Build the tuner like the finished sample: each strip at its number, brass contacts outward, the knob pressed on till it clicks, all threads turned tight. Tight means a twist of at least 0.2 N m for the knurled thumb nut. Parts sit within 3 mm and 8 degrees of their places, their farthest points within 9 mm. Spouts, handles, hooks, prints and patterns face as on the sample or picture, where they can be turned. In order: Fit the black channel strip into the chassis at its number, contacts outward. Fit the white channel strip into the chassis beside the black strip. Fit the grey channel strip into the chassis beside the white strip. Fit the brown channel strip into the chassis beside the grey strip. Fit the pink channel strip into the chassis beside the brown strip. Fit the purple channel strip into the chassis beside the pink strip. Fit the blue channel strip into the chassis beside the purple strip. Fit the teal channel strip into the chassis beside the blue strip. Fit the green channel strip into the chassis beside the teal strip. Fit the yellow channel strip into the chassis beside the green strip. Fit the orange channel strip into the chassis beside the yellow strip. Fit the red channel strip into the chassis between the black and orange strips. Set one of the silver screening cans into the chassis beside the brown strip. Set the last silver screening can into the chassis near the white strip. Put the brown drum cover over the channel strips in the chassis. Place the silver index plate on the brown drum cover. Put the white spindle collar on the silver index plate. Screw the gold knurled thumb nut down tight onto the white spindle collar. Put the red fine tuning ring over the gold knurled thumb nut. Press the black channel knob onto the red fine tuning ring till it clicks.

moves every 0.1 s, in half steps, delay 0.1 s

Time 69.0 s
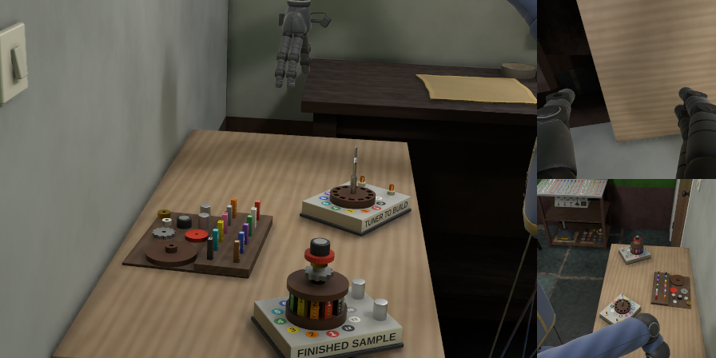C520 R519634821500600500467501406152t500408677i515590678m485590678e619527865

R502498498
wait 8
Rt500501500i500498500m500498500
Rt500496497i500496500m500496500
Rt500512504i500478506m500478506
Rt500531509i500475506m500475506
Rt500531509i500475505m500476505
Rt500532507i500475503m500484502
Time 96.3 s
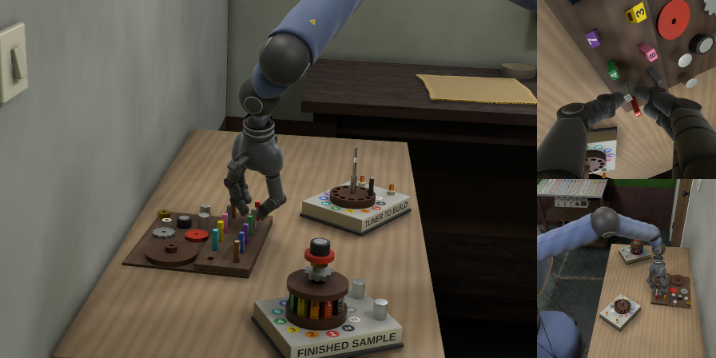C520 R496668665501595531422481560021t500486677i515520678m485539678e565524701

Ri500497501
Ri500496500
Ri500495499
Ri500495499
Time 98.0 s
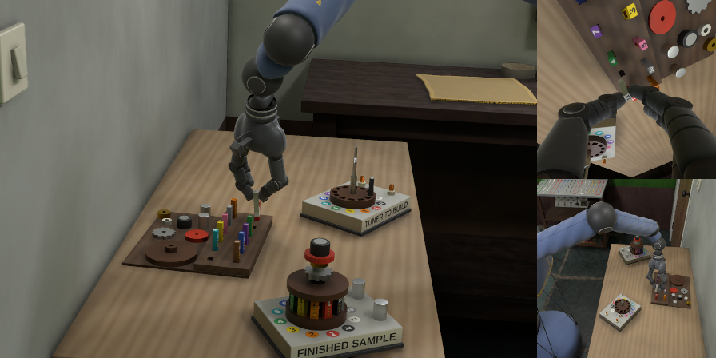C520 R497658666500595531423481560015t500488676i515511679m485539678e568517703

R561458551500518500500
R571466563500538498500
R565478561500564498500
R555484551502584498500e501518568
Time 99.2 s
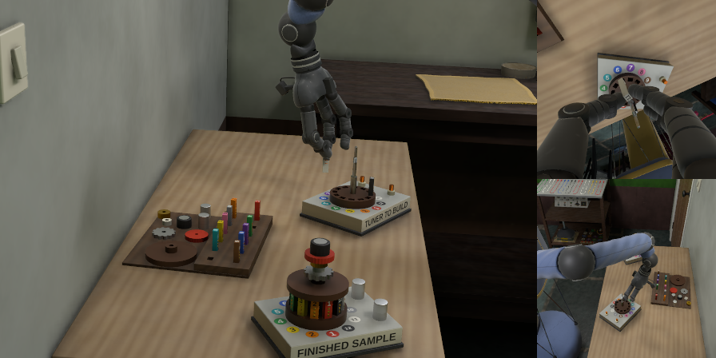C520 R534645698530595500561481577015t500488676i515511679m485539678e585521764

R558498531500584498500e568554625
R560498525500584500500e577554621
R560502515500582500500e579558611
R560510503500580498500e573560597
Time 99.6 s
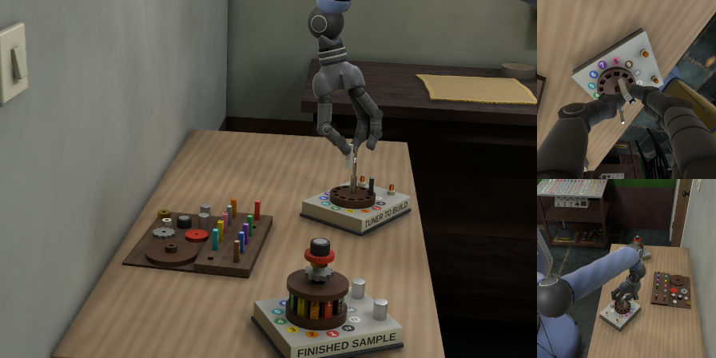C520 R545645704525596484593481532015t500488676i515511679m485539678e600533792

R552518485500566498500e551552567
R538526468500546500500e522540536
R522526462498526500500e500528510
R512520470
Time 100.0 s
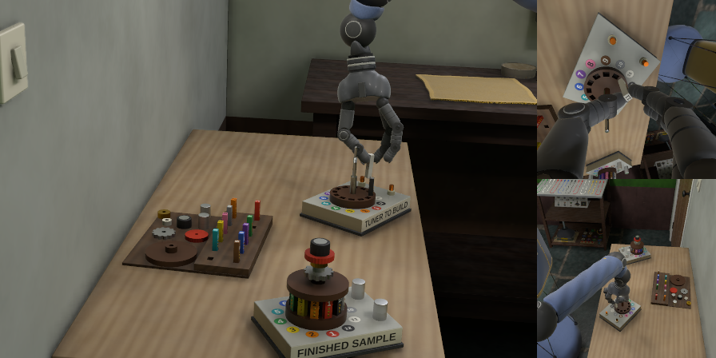C520 R556650700514596475597482483015t500488676i515511679m485539678e611543806

R506512482
hold
R502498498500500500500
hold
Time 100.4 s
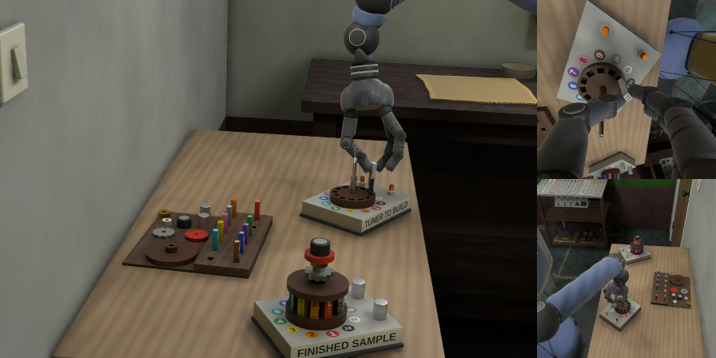C520 R557652697513595473596481481015t500488676i515511679m485539678e610545806

hold
R498500496502500498500
R496506496504502494500
R494510496504504492500
R494512496506504492500
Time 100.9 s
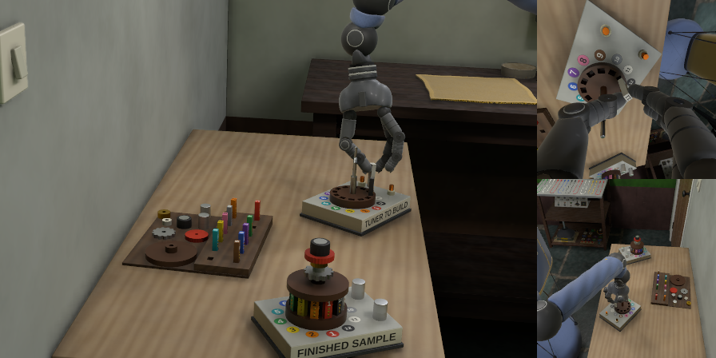C520 R556653696515595475596479480015t500488676i515511679m485539678e607544804

R496514498
R500516498
R502514498
R502512498
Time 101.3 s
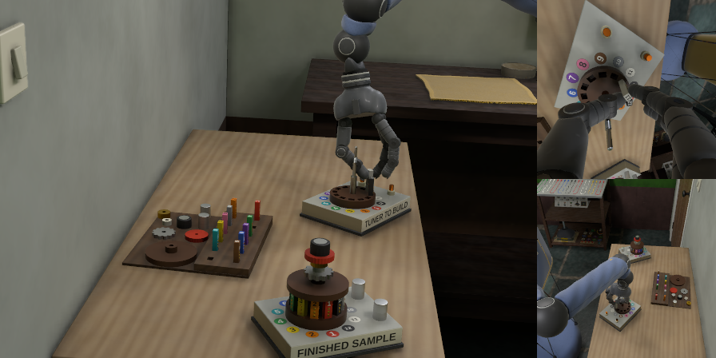C520 R555657696519595477595476478015t500488676i515511679m485539678e604545801

hold
R502500498500502500500
hold
Rt500500501i500499499
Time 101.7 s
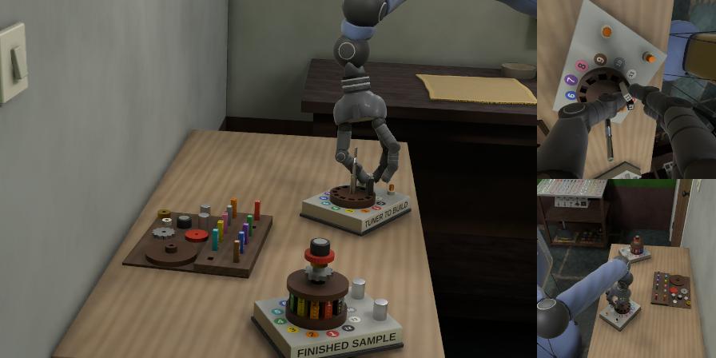C520 R555659696518595476594476477015t500488676i515511679m485539678e603547801

Rt500497501i500503500
Rt500496501
Rt500495500i500503500
Rt500496499i500503499
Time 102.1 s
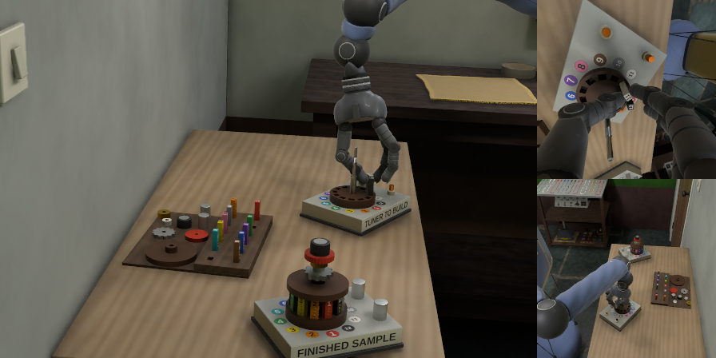C520 R555659696518595476594476477018t500486677i515514679m485539678e604547801

Rt500498499i500504500
Rt500501499i500505500
Rt500504499
Rt500505500i500502500
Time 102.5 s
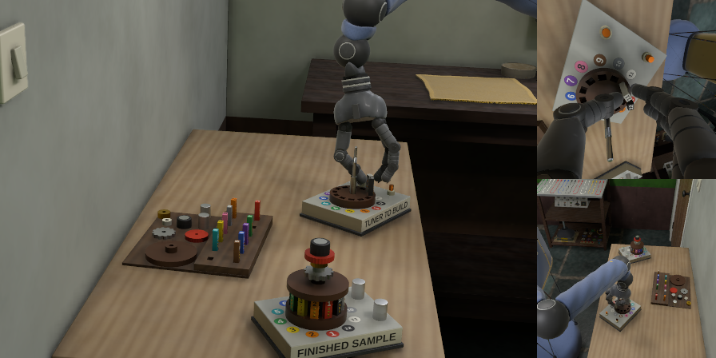C520 R555659696518595476594476477023t500483676i515518679m485539678e604547801

Rt500505500
Rt500502501
R502498498t500499501
Ri500501500
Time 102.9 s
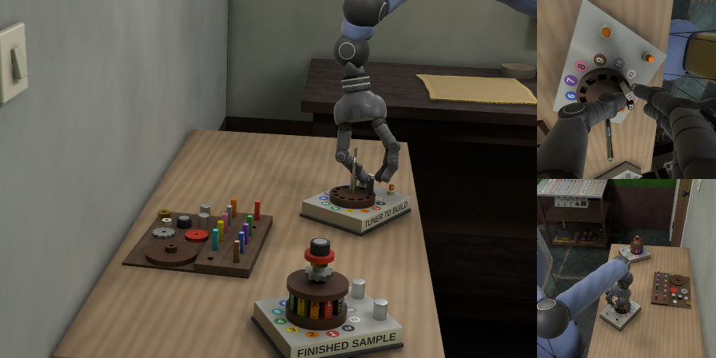C520 R555659696518595476594476477018t500488676i515520679m485539678e603547801

Rt500498500
hold
hold
hold
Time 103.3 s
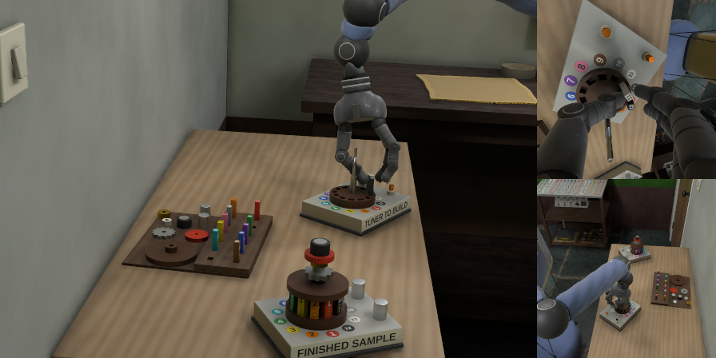C520 R555659696518595476594476477021t500487677i515520679m485539678e603547801

R502486498
R502472500
R500450508500498500500e516476504
R498432516500492500500e522464504
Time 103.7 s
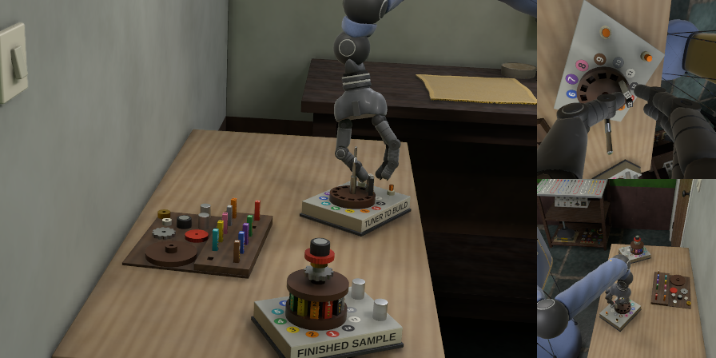C520 R555656697518595476594476477021t500486676i515520679m485539678e604546802

R488418526500472500500e514452492
R478416532500452500500e500440472
R462430522500440500500i500500499e481418440
R448448509500434500500e465406410
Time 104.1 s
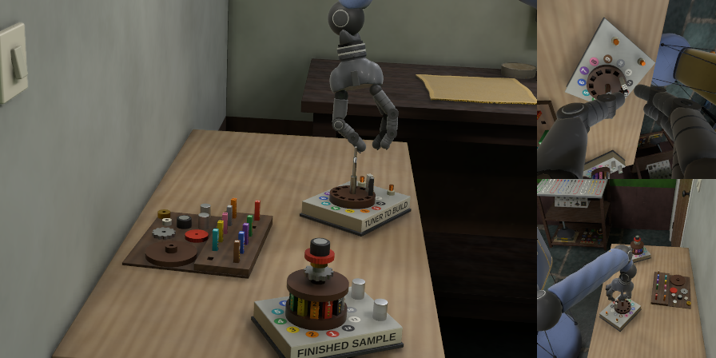C520 R552640702522595479597477496021t500486676i515520679m485539678e607535799

R434468491500430500500e443418387
R426484477500426502500e428438373
R426500467500426502500e426454365
R428508461500424502500
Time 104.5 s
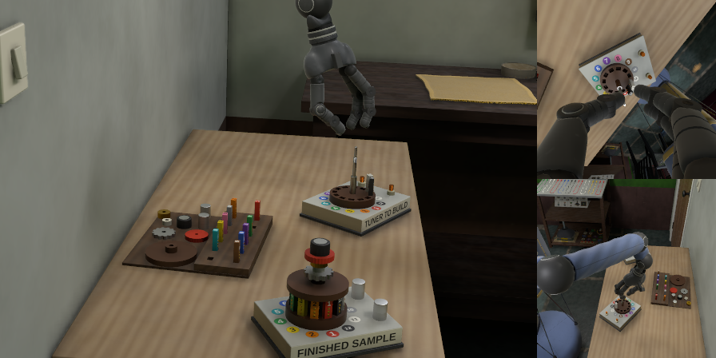C520 R539633702530595492586477545021t500486676i515520678m485539678e596517777

R431512457500424502500
R431516451500422502500
R431522447500418500500
R431524445500416500500
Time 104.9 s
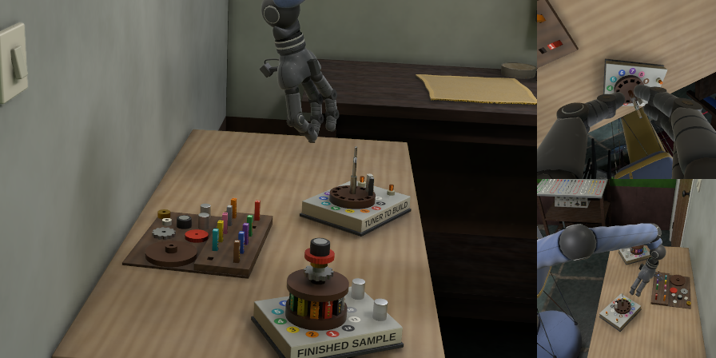C520 R523636694530595508547478585021t500486676i515520678m485539678e582511747

R431526443498414502500
R433528443498414502500
R433532445500414500500
R433534445500414500500e475524406
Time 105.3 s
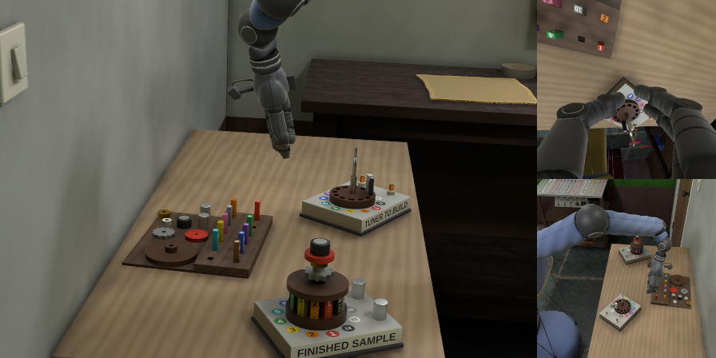C520 R507641683521595523487479597021t500486676i515520678m485539678e574509719

R435538445498418502500e475534432
R435544447498424502500e469550454
R443548455500440502500e469554458
R456550467500464502500e472552462
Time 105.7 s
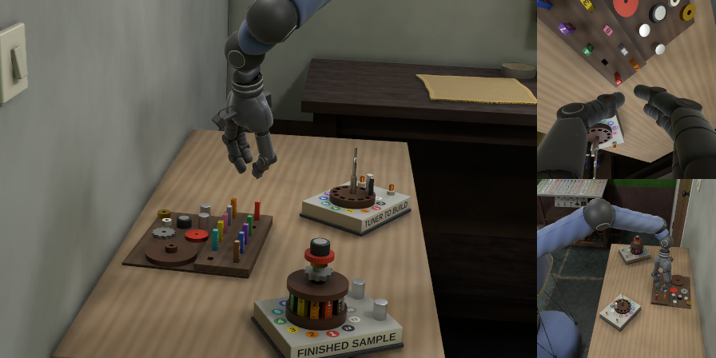C520 R493648674508595531438481576021t500486676i515520678m485539678e569515702

R472546476500484502500
R490536488
R500520496
hold
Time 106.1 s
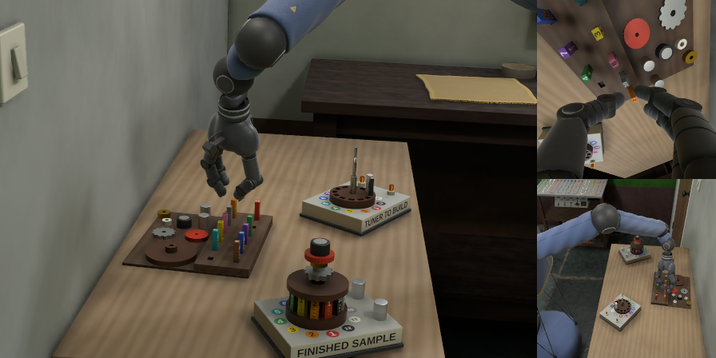C520 R484659667501595532422481560021t500486676i515520678m485539678e565523696

hold
hold
hold
R500506498
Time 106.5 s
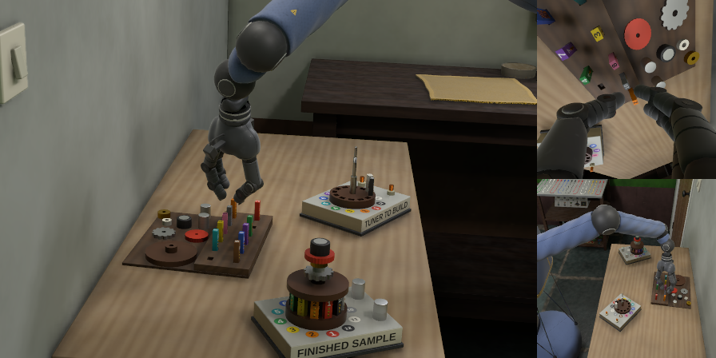C520 R484661667500595532422480560021t500486676i515520678m485539678e565524697

R500514498
R498520498500502500500
R498522498500504500500
R500518498
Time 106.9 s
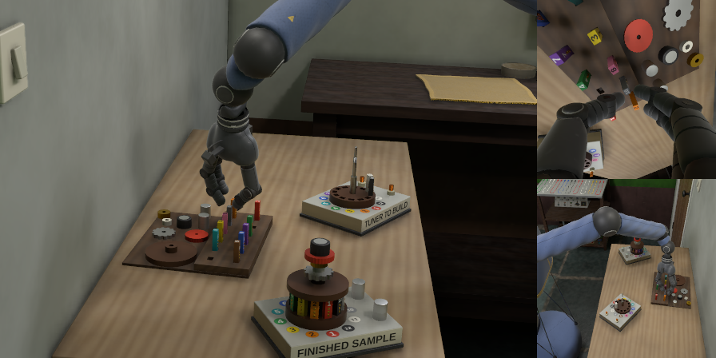C520 R484664667501595532423480561021t500486676i515520678m485539678e564526696

R502512498
R502504500
hold
hold
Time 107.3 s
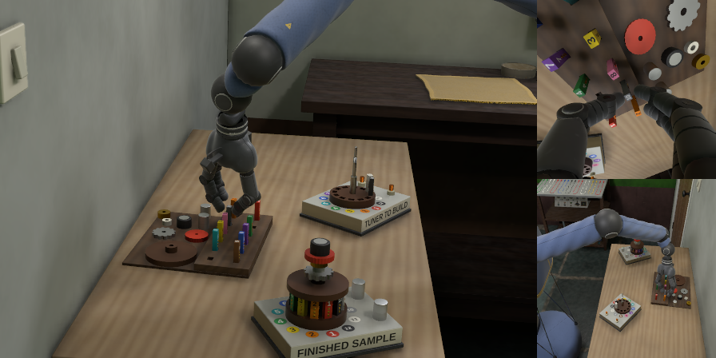C520 R484667667501595532423481561021t500486676i515520678m485539678e562529696

hold
Rt500502500i500497501
hold
Ri500497501
Ri500497500
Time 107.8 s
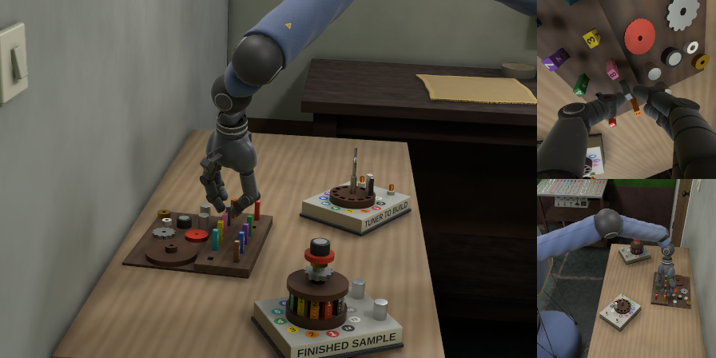C520 R484667668501595532423481561018t500488676i515518679m485539678e562529696

Ri500496500
Ri500496500
Ri500495500
Ri500495499
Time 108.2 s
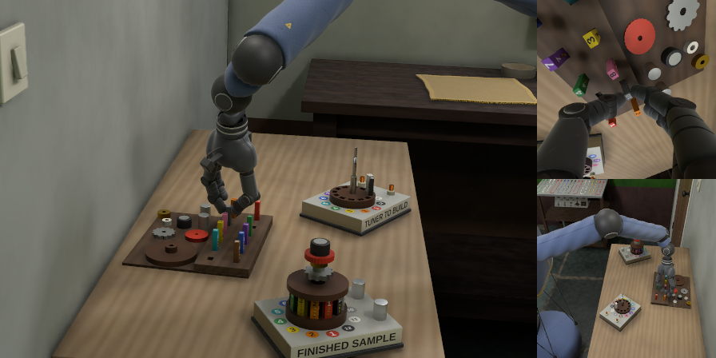C520 R484667668501595532423481561017t500488677i515515679m485539678e563529696

Ri500494499
Ri500493498
Ri500493498
Rt500502499i500493497
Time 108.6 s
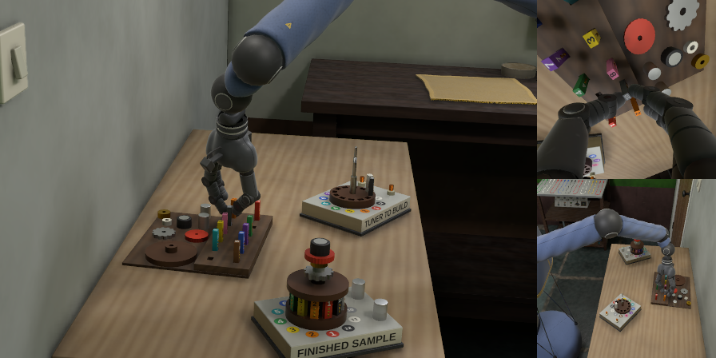C520 R484667668501595532423480561016t500487677i515512679m485539678e563529696

R502496498t500503499
R502486498t500505499
R502470498
R506444498500502500500
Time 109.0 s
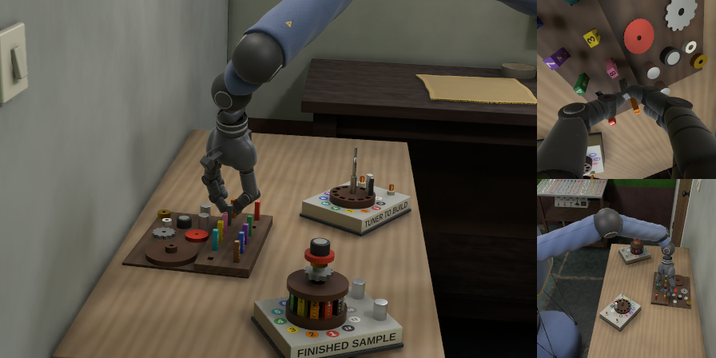C520 R484666668501595532423480561016t500487677i515511678m485539678e563528696

R512424502500508500500
R524418512500526500500
R540426524500546500500
R558440539500566500500
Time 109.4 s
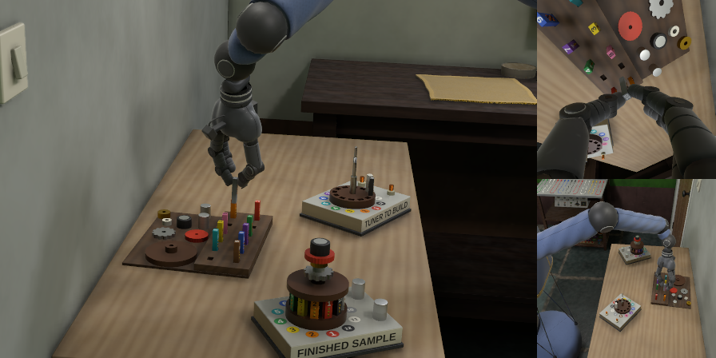C520 R486652669503595531429480568015t500488677i515511679m485539678e567520699

R575454551500580498500
R583468557500584498500e511494590
R585480559500586498500e519488594
R585488557500584498500e519500608
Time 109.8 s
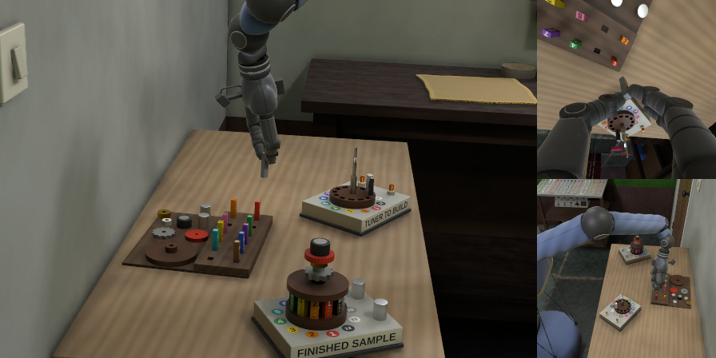C520 R504641680520595523483480597015t500488677i515511679m485539678e571515717

R583494555500580498500e523508620
R579500555500576498500e528518628
R577502553500574496500
R577504547500570498500
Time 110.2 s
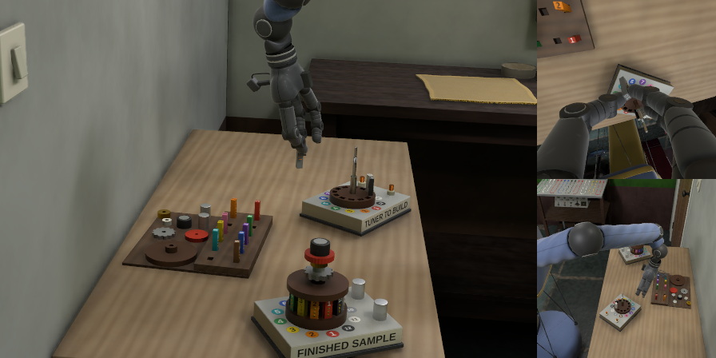C520 R521641692529595508539481590015t500488677i515511679m485539678e578514744

R577508545500570498500
R579510543500570498500
R580516539500568498500e564552629
R584522531500564498500
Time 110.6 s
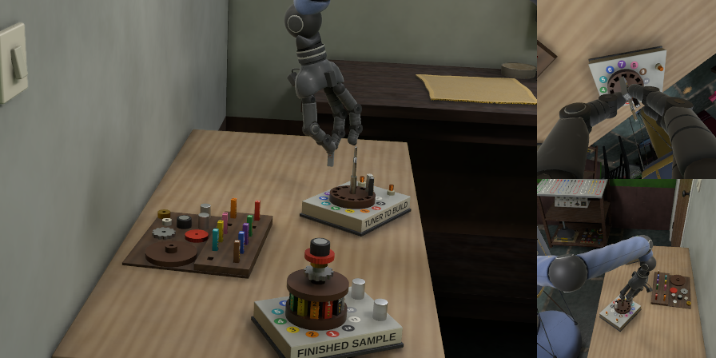C520 R535642700529596495575481563015t500488677i515511679m485539678e590523774

R576526513500548498500
R562532497500528498500
R540530486
R520520484
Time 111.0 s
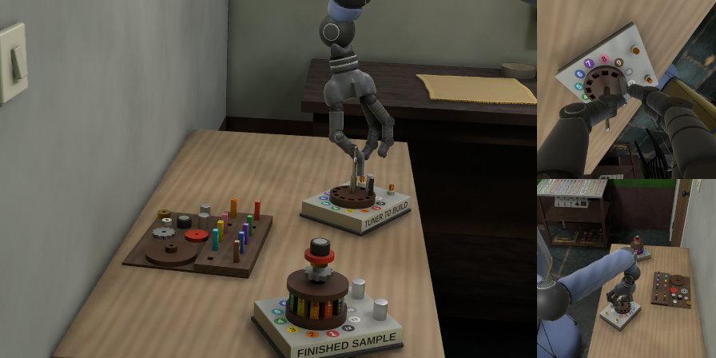C520 R553650703525595485593480531015t500488677i515511679m485539678e602533794

R510510488500500500500
hold
hold
hold
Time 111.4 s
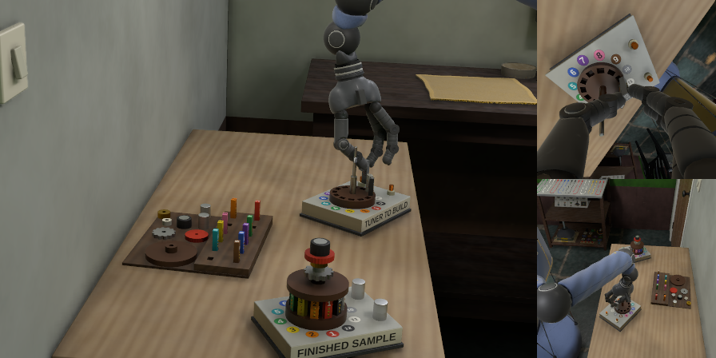C520 R554652701525595485593480531015t500488677i515511679m485539678e601536795

R500502496498502502500
R498508494
R498512494496502502500
R498512494496502502500
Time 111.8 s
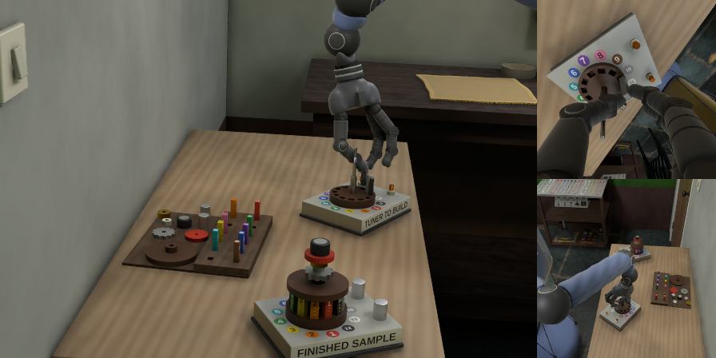C520 R554653701524595483594481530015t500488677i515511679m485539678e601537795

R500514496498502502500
R502514498e498506500
R502514498
R502510496
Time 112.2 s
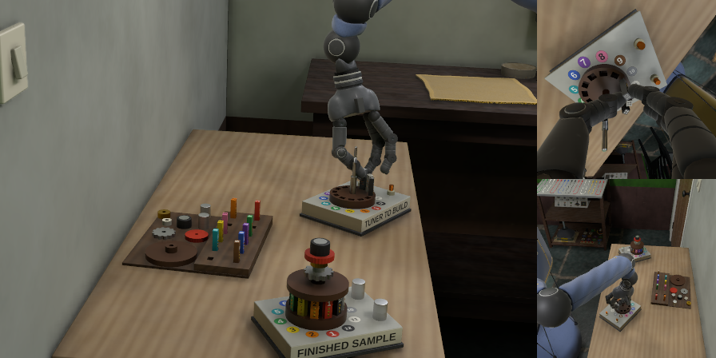C520 R553657700523595481594483529015t500488677i515511679m485539678e601539796

hold
hold
hold
Rt500496500i500503500
